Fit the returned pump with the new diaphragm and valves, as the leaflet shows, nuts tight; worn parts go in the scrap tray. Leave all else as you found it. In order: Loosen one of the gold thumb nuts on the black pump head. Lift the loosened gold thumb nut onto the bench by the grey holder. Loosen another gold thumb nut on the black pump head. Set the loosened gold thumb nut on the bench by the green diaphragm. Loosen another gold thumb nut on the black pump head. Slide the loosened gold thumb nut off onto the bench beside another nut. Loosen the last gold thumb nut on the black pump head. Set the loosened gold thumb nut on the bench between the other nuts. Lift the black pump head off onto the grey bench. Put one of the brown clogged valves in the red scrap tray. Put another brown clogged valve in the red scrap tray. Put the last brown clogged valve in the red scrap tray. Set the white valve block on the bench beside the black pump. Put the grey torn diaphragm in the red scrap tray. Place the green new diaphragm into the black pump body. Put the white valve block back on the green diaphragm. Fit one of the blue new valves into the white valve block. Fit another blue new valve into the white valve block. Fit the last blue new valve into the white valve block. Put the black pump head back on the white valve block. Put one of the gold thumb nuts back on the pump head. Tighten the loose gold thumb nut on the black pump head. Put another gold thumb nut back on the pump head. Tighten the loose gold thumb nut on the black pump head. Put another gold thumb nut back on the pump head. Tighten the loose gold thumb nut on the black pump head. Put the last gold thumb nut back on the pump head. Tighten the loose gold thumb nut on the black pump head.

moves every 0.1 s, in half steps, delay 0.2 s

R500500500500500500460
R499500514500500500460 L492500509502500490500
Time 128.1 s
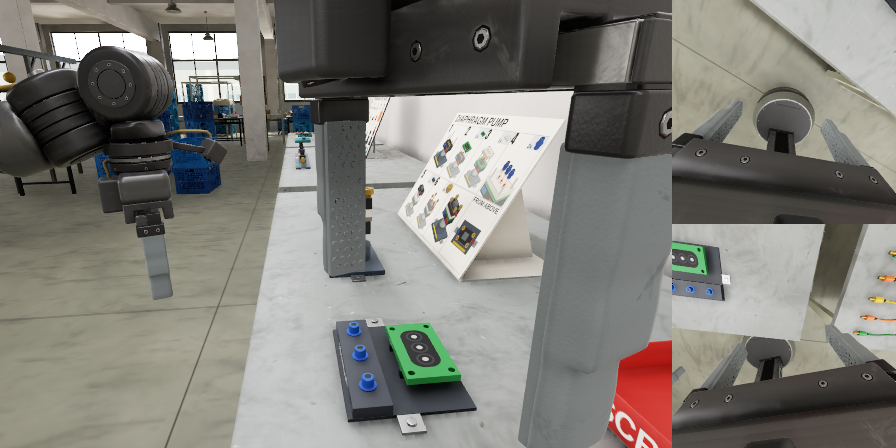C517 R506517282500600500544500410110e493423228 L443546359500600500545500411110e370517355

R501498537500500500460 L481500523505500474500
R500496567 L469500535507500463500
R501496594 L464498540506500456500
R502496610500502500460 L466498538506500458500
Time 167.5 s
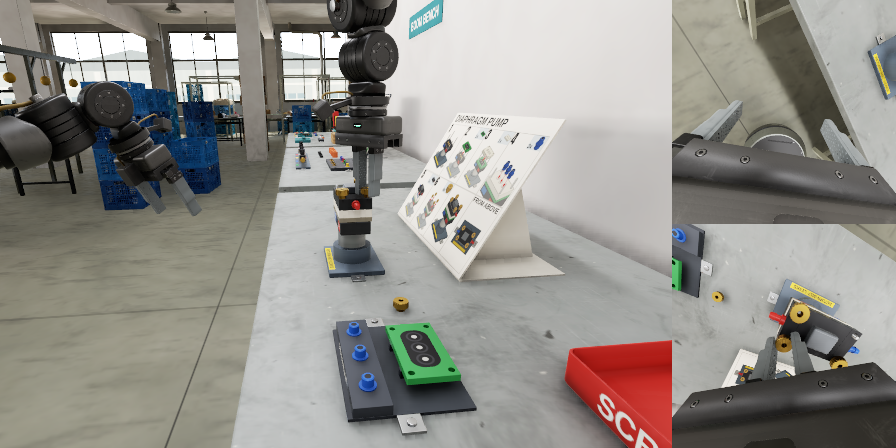C517 R510535417500600500424500565020e522428369 L421545432532591527581488443110e346521370

R500498502500372500500e502500498 Le500502500
R500498502500374500500e498498500
R500498502500374500500e498498502
R500498502500372500500e500502502
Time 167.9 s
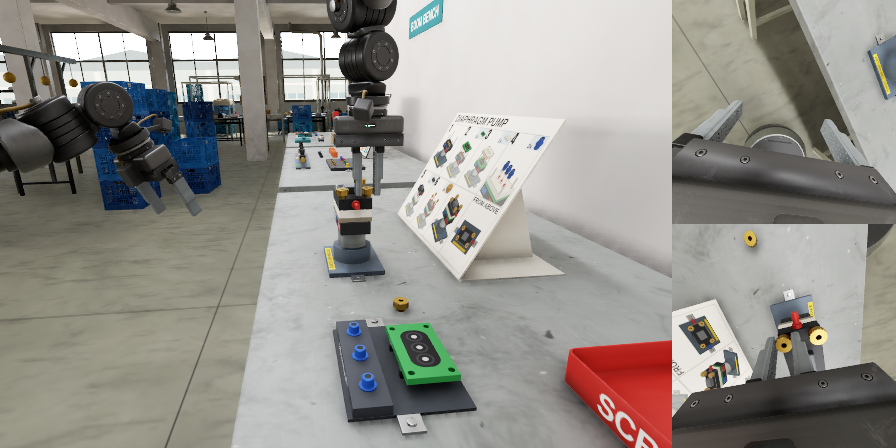C517 R510535417500600500402500480020e522429368 L421545432532591527581488443110e347523371

R500498502500372500500e498496502
R500498500500372500500e499494504
R500498500500382500510
R500498500500424500506
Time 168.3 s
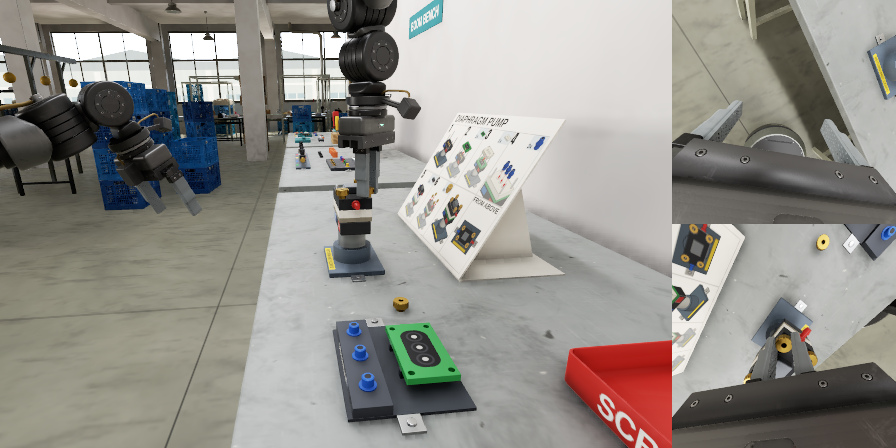C517 R510535417500600500454500411020e522428369 L421545432532591527581488443110e346521370

R500498500500468500500
hold
R500500500500508500500
R500500500500552500500
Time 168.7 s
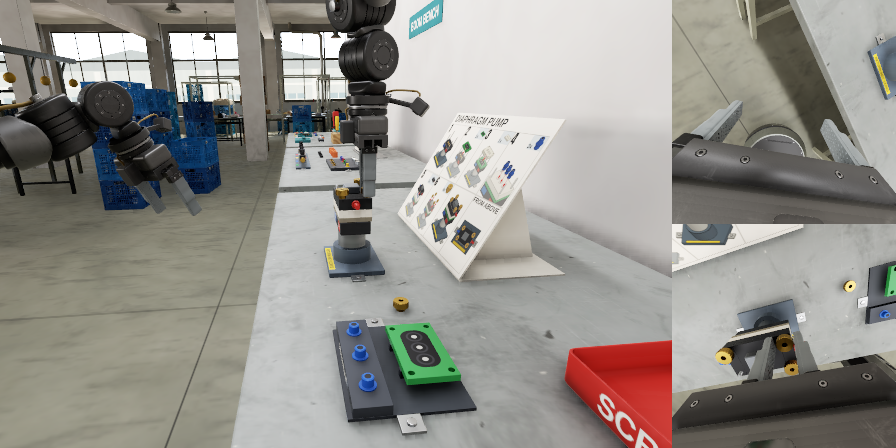C517 R510535417500600500509500400026e521426370 L421545432532591527581488443110e346521370

R500500500500596500500
R500502500500622502500
R500502500500626500500
R500500498500626500500
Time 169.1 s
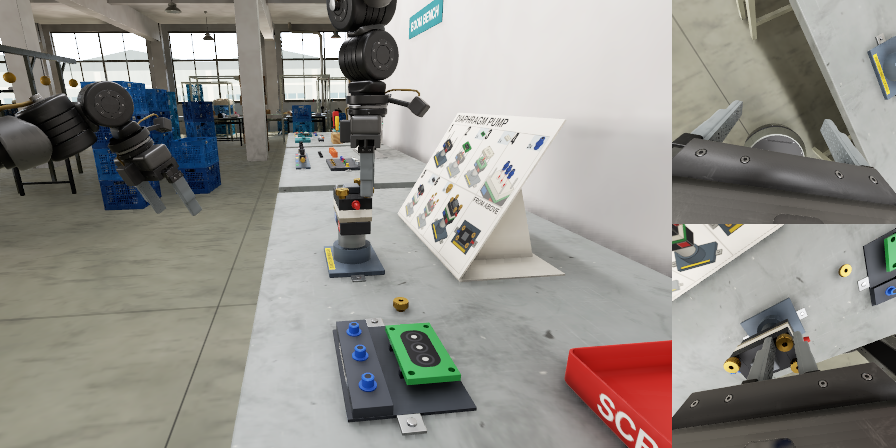C517 R510534417500600500476500403026e522428368 L421545432532591527581488443110e346521370

R498500500500626500500
R500500500500626500500
R500500500500626500500
R500500500500626500500
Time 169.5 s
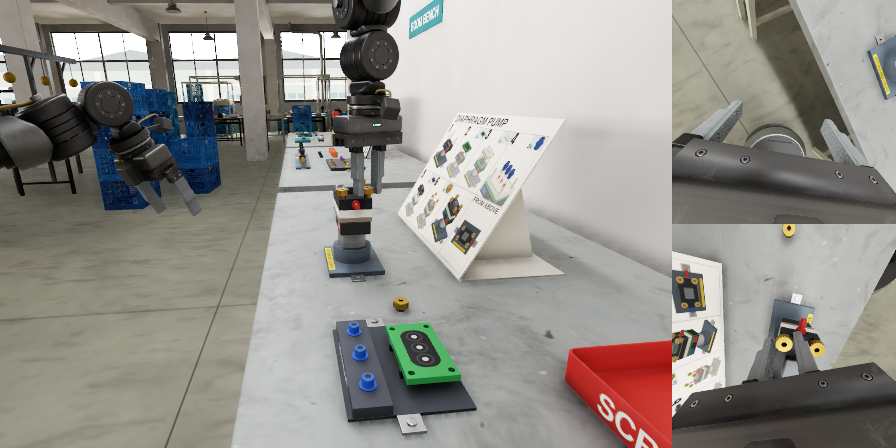C517 R510535417500600500410500457026e524435366 L421545432532591527581488443110e347521370

R500502500500626500500
R500500500500626500500
R500500500500626500500e501508496
R500500498500626500500e500498502
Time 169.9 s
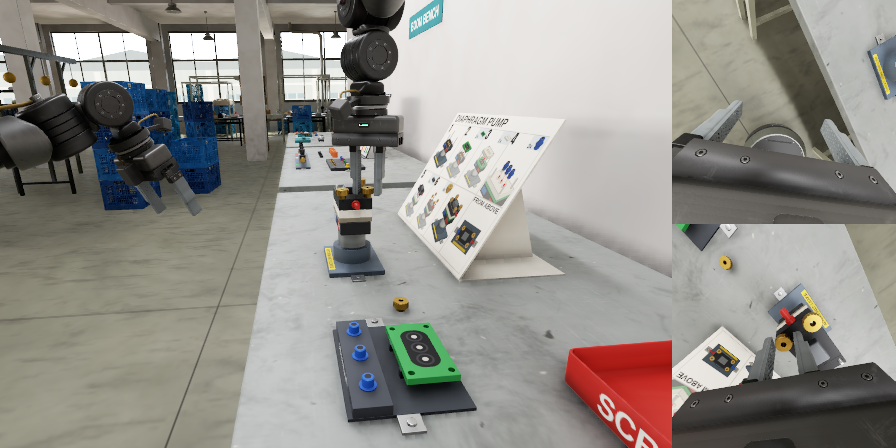C517 R510535417500600501410500544026e525441363 L421545432532591527581488443110e347521370

R500498500500626500500e500496502
R498500500500626500500e497498504
R498500500500628500500
R500498500500626500500e497500506
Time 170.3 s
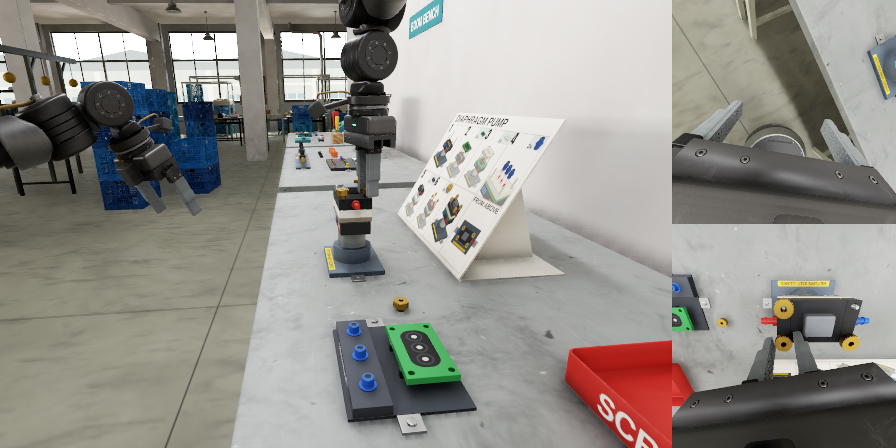C517 R510535417500600501477499597026e525443363 L421545432532591527581488443110e346521370

R500500498500626502500e499496506
R500500500500626500500e500492502
R500500500500626500500e500498500
R500500500500626500500e497504504
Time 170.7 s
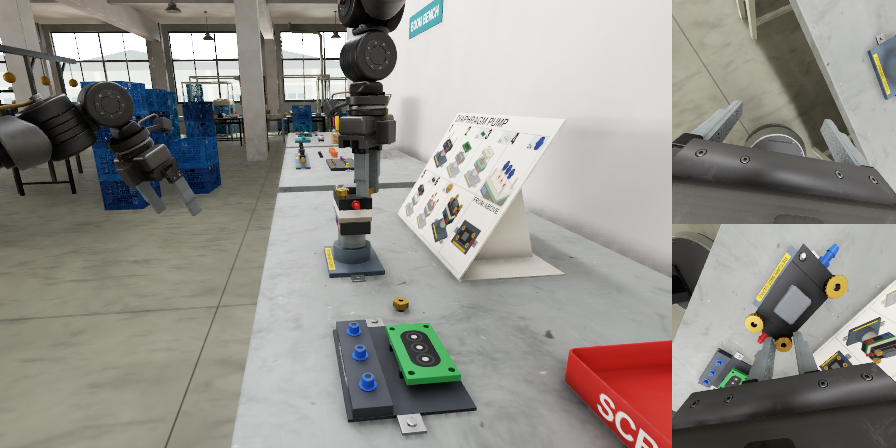C517 R510535417500600500562500579026e525443363 L421545432532591527581488443110e346521370

R500500500500628502500e497502504
R498500498500628502500e500496502
R500500500500626500500
R500498500500626500500e500516498
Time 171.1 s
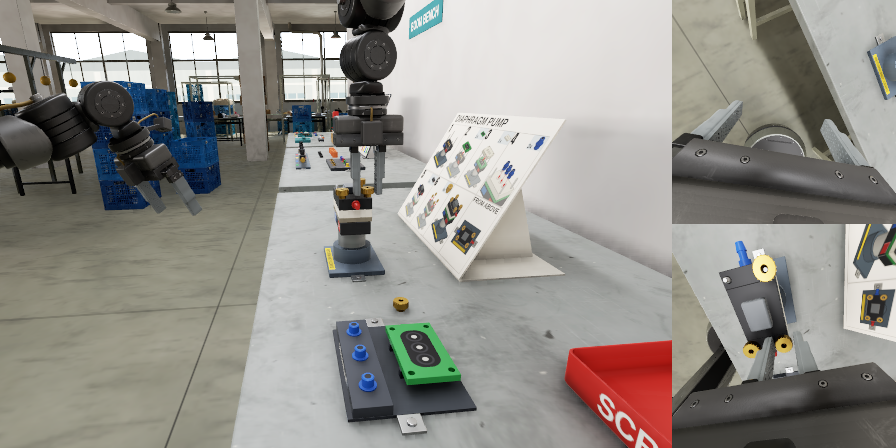C517 R510535417500600500600500501026e525443364 L421545432532591527581488443110e346521370

R500500498500620500473
R500500500500578500500
R500502500500532500500
R500500500
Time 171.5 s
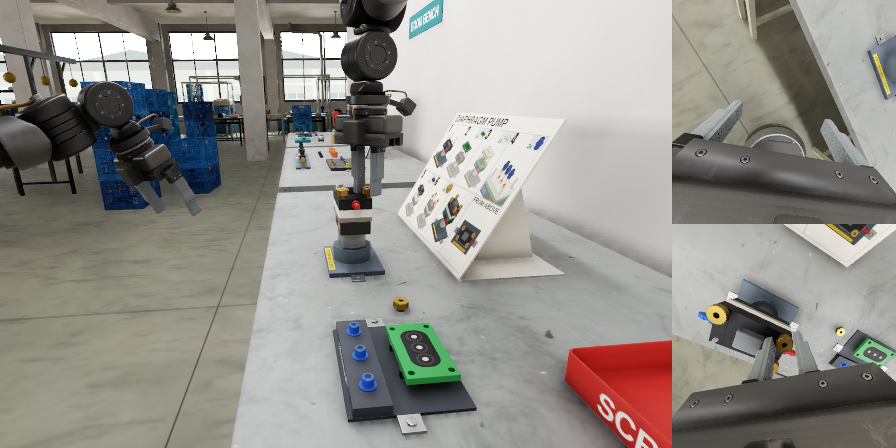C517 R510534417500600500565500424026e525445363 L421545432532591527581488443110e346521370

hold
hold
hold
R500500500500450500500
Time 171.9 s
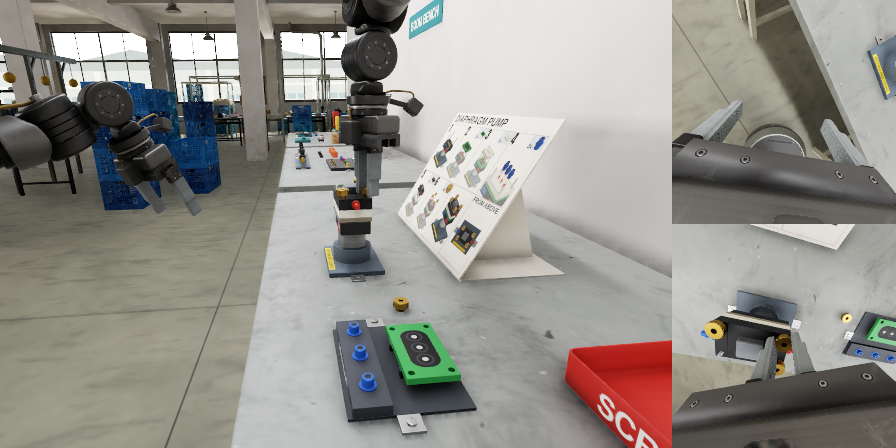C517 R510535417500600500553500415021e525446362 L421545432532591527581488443110e346521370

R500500500500400500500e501474506
R500500500500376500500
R500500500500372500500
R500500500500374500500
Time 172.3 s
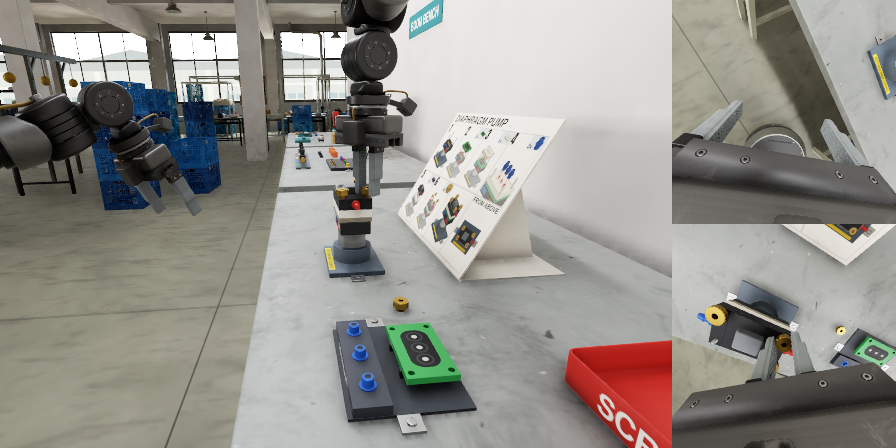C517 R510535417500600500578500437021e525444363 L421545432532591527581488443110e346521370

R500500500500372500500e496468509
R500500500500372500500
R500500500500372500500
R500500500500372500500
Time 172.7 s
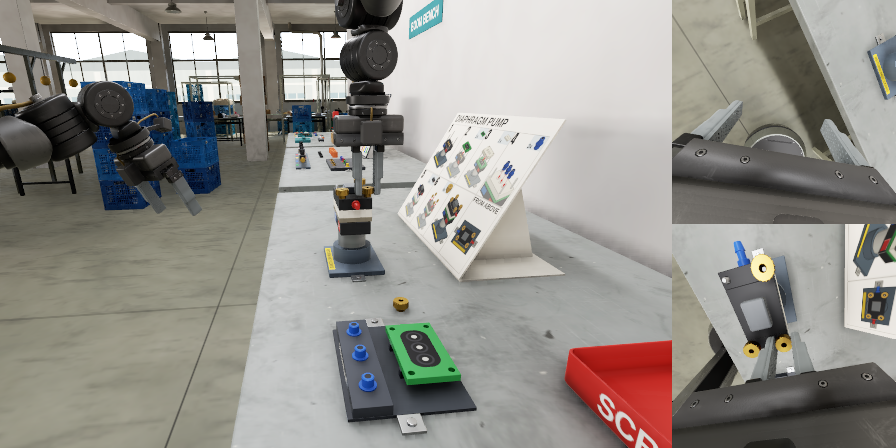C517 R510535417500600500598500521021e524438365 L421545432532591528581488443110e346521370

R500500500500372500500e492468513
R500500502500374500500
R500500500500374500500
R500500500500372500500e494482509
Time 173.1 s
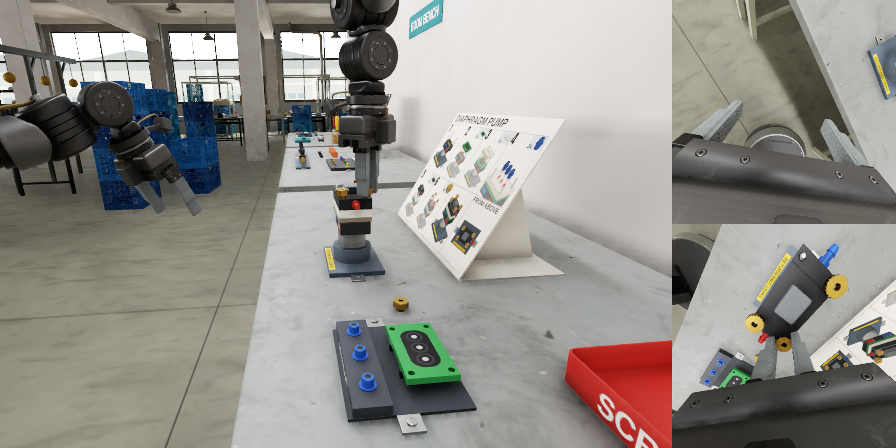C517 R510535417500600500544500590021e523432367 L421545432532591527581488443110e346521370

R500500500500372500500e498494500
R500502500500374500500e500500502
R500502500500374500500e500502502
R500502500500372500500e500502502
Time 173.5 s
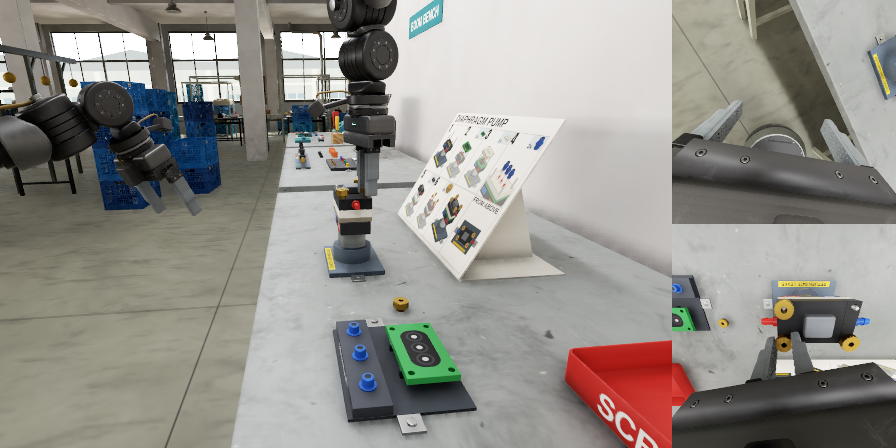C517 R510535417500600500457500590021e522428368 L421545432532591527581488443110e346521370

R500502502500372500500e502502498
R500502502500374500500e500500500 Le500502500
R500502500500374500500e500502500
R500502500500372500500e500500502
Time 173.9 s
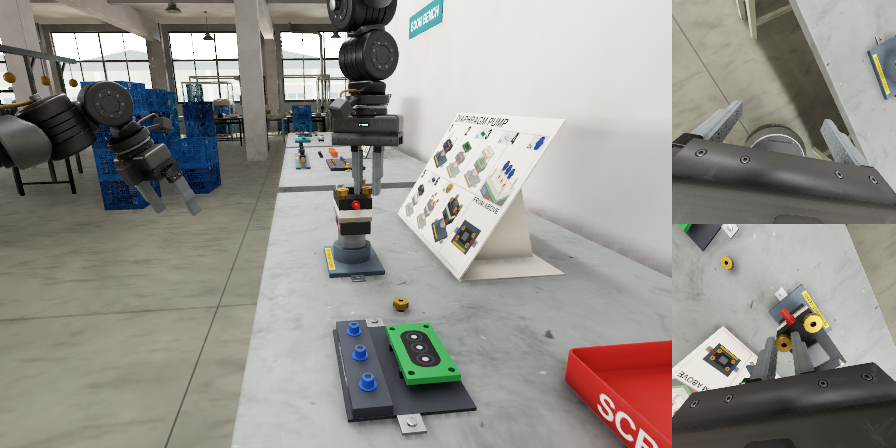C517 R510534417500600500402500522021e522428368 L421545432532591528581488443110e347521370

R500502500500374500500e500502502
R500502500500374500500e500502500
R500502500500372500500e497496504
R500502500500372500500e499500504
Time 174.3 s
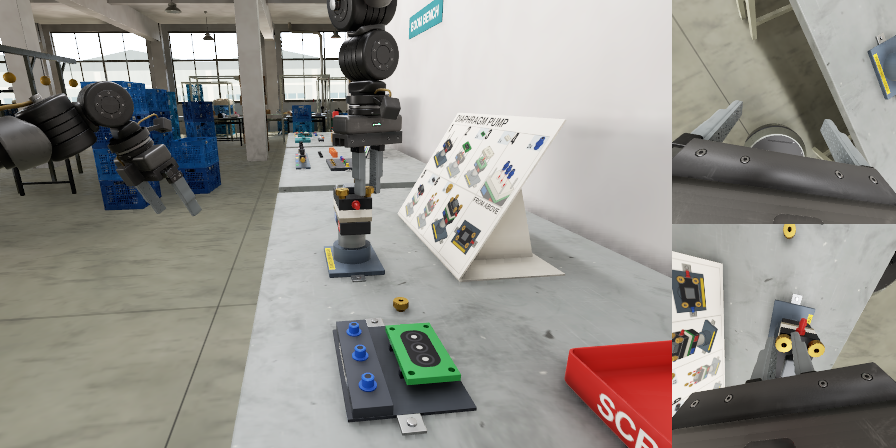C517 R510534417500600500421500438021e522428369 L421545432532591527581488443110e346521370

R500502500500380500510
R500502500500424500506
R500502500500468500500
hold
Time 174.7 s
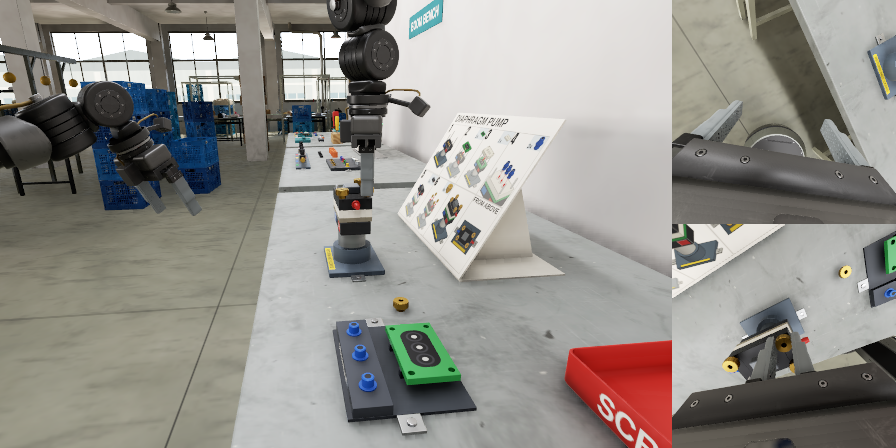C517 R510534417500600500498500400021e521427369 L421545432532591527581488443110e346521370

R500500502500508500500
R500498500500552500500
R500498500500596500500
R502500500500622500500
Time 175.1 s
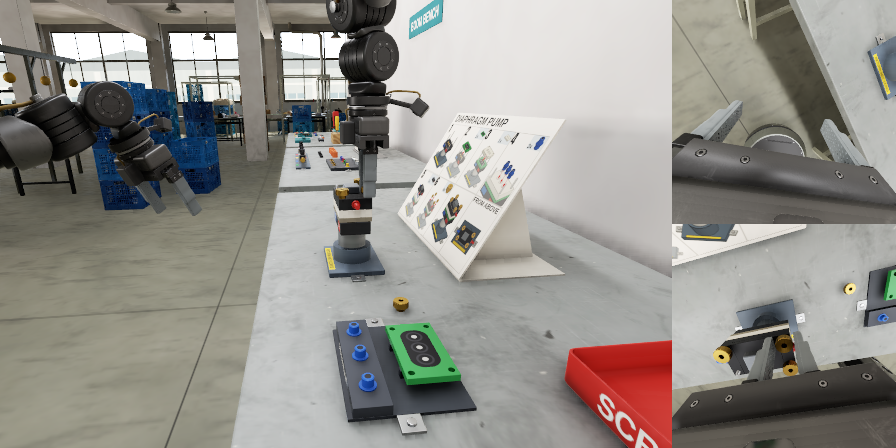C517 R510535417500600500511500401027e521426370 L421545432532591527581488443110e346521370

R500502500500626500500
R500500500500628500500
R500498500500628500500
R500500500500628500500
